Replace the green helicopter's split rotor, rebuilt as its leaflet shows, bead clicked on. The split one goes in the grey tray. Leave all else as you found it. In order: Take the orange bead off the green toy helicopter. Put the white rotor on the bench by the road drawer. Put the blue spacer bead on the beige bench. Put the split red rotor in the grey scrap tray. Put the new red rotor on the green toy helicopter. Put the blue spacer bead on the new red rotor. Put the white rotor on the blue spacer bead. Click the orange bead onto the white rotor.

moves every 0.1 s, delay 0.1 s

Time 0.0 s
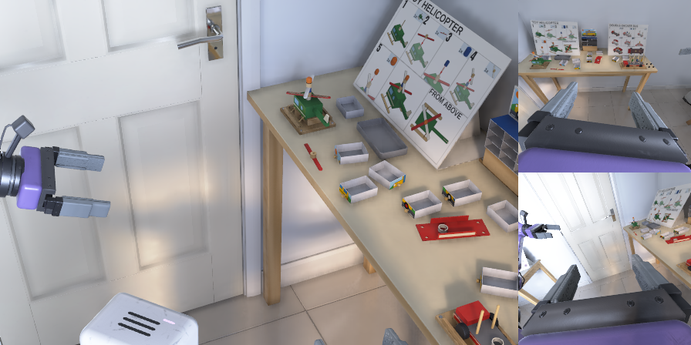C537 R530696414467515593594516530094e588721297 L438685485590535525522512403094e355727425

hold
R503502503 L505502499
R506506509499501499487 L513505497500500500493
R512511517496504498500 L527512494499498501500
R518516525492508496488 L541518491498496502489
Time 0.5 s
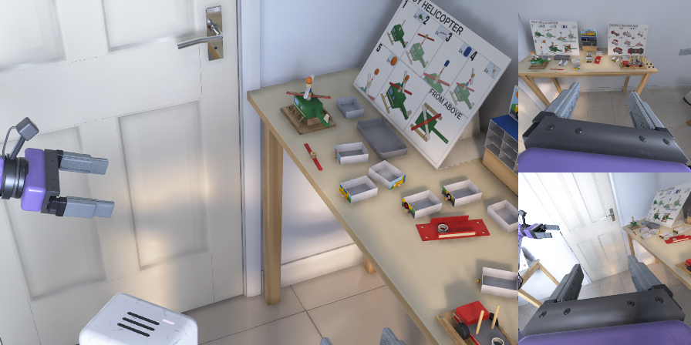C537 R531697416468516594594515530081e588720297 L440686484590536526523512403087e355727426

R521518528488511495500 L552523489496492503500
R521518528486513494487 L557525488495489504487
R519517526485514493500 L559527488494487504500
R518516525485515493488 L559527487493485505486
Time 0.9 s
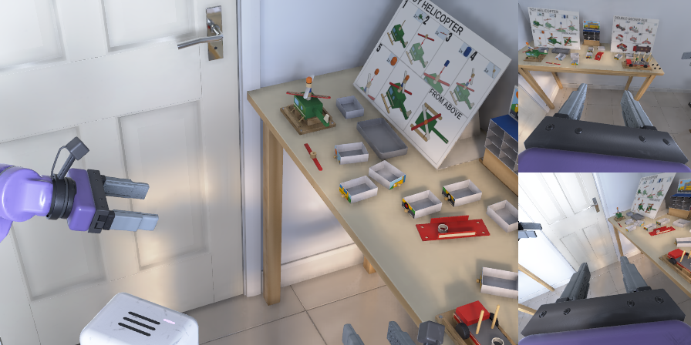C537 R538703426481530593598513515056e589714304 L458694481585541532532509406063e356726427

R517515524485515493500 L559527488492484505500
R518516525485515493496 L559526488492484506491
R520517526486514494500 L559526488493485506500
R521518528487512494500 L559526487494486505500
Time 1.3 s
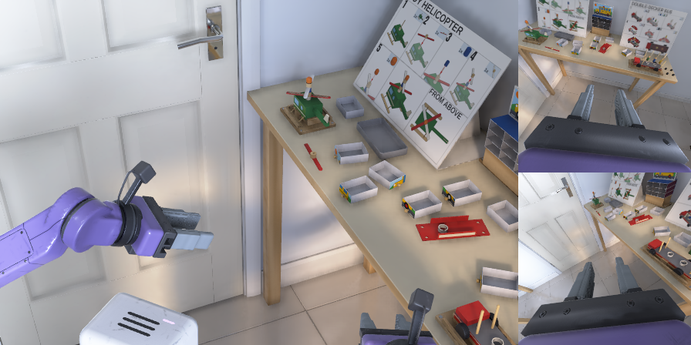C537 R544709434500548588600506497040e587702314 L479703476575550543548503413040e364716433

R519516525490509496500 L557526488495488504500
R515513519494506497500 L553524489496490503500
R509508512 L544519491
L532514492499497501500
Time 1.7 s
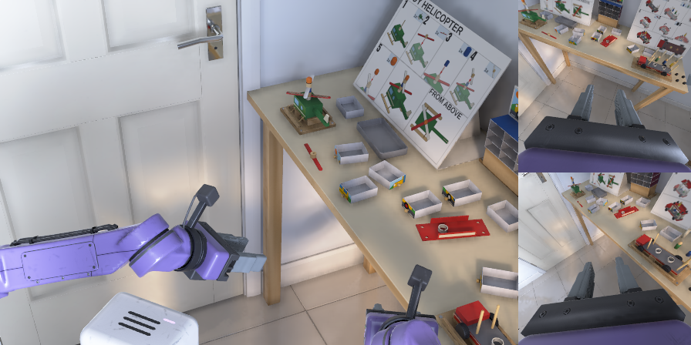C537 R551715443511557581599500486040e583695324 L499713472566557550560501420040e379702440

L518507495
L507503498
hold
hold
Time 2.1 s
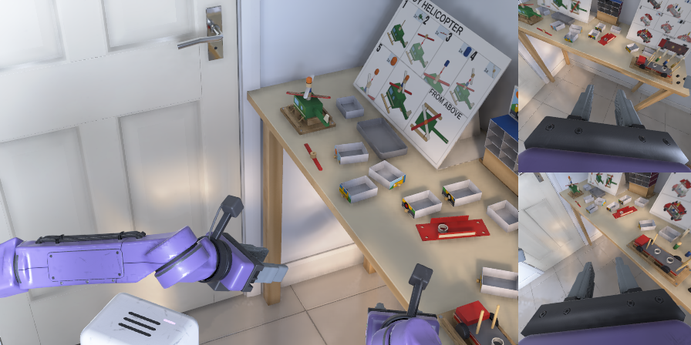C537 R551715444512557581599500485040e583695325 L505715471565557550561500421040e387698442

hold
B501500501
B506500509
B516500523
B527501538
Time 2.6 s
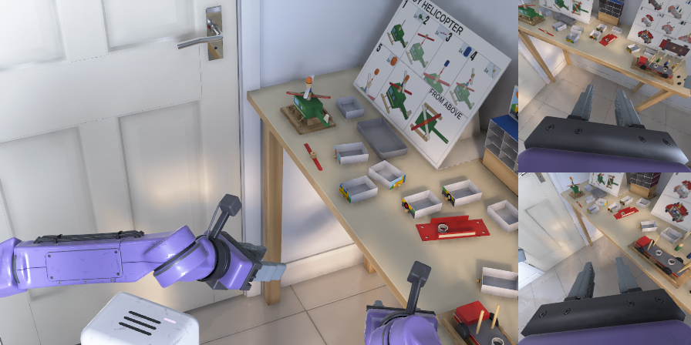C537 R550715446511557582599500487040e584695327 L503715472564557552562501422040e386698442

R500502505 L500502504499499500500 B537502551
L499502504 B544502561
B549503567
R499500500 B552503572
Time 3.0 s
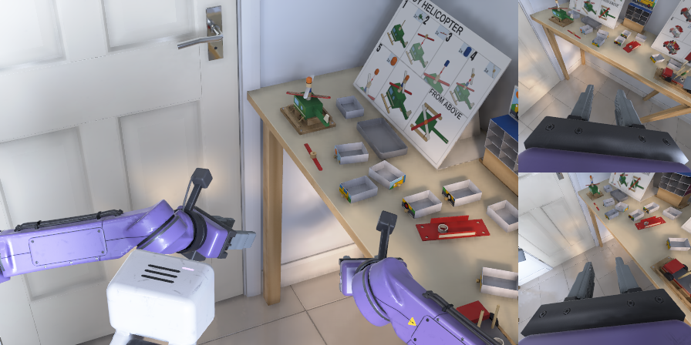C537 R539715475498557582600500503040e591695358 L489715493554557561575500433040e379698444

B552504572
B550503569
R499500500500499500500 B545503562
B539502552
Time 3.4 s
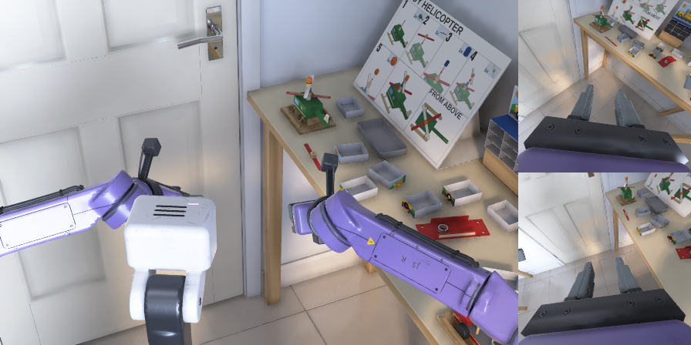C537 R517716509480557579597500524040e592695406 L464715516540558571587500451040e367698444

B530501541
R501498498 L501499498 B519501526
B509501512
R502498496500501500500 L502498497 B506500502
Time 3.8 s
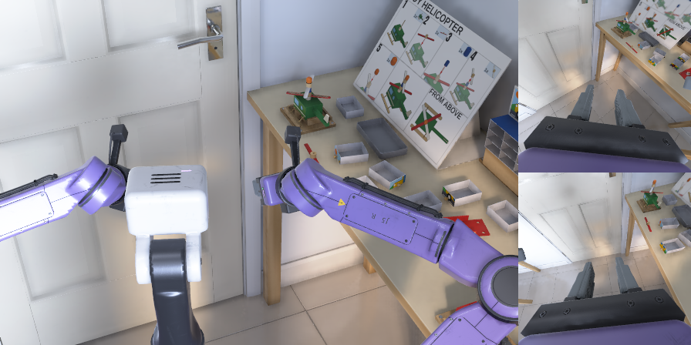C537 R503716525471558576593500535040e589695435 L450716526532558575592500461040e360698444

B512500499
B522500500
B532500500
B541500500
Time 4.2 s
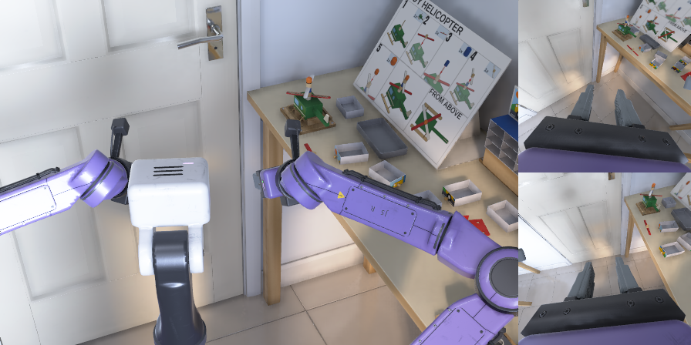C537 R504715530472557577594500535040e589695441 L450715532532557576592500461040e360698449

L500501501500501500500 B549500500
L501500500 B556500500
B561500500
B565500500
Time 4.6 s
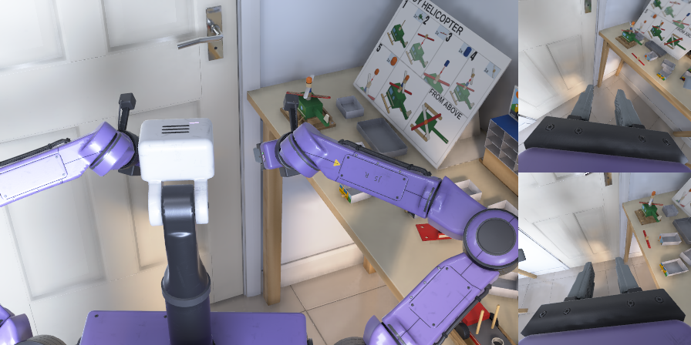C537 R505715552472558577594500535040e589695461 L451715554533557575592500460040e361698469

B568500500
B569500500
B569500500
B567500501
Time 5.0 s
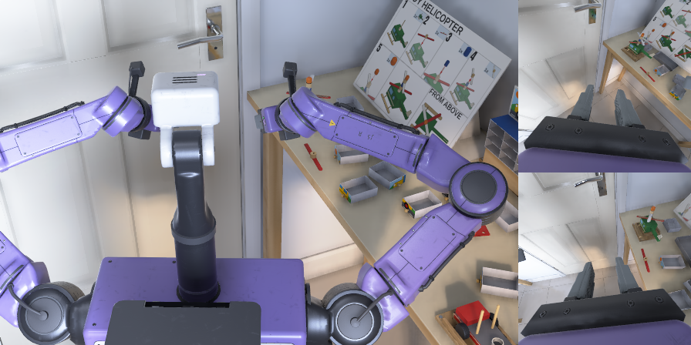C537 R505715582472558577594500535040e590695490 L452715584533557575592500460040e361698498

B563500501
R500499499 B559500500
B553500500
L500499499 B545500500
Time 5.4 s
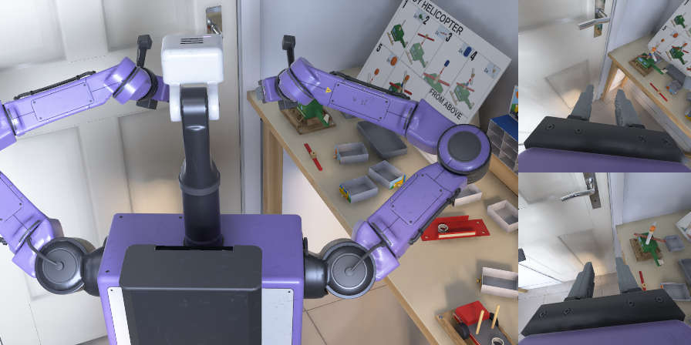C537 R506715609472558576594500535040e591695518 L452715610533557575592500460040e362698526

B537500501
B528500500
B518500500
B509500500
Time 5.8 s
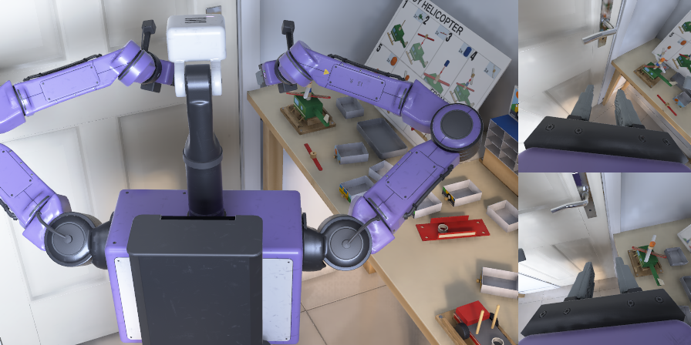C537 R506716624471558576594500535040e591695535 L453716625533558575592500460040e362698542

B508500493
B515500481
B521500472
R502503504 L502503505 B518500475
